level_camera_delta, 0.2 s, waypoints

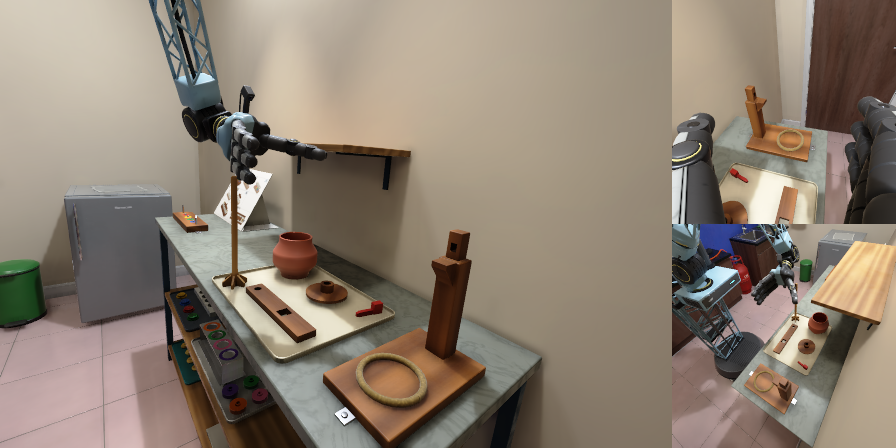R -97 12 596, 78 24 -57, -60 9 -79, 152, tips 0 -92 176, 30 90 178, 0 90 178, -30 90 178. Camera 377, 2 23 97, 100 -7 0

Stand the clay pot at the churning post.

R502517495510504502500
